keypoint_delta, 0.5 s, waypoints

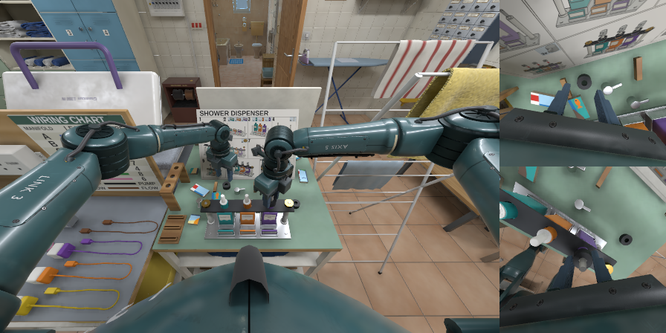R 65 423 300, 0 100 0, 69 0 72, 33. L -103 496 466, 0 100 -1, 87 0 -49, 46. Base. Head 0 44. Camera 564, 0 69 72, 100 0 0

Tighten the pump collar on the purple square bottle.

R501501501492499551503499449 L500500500 B500500500
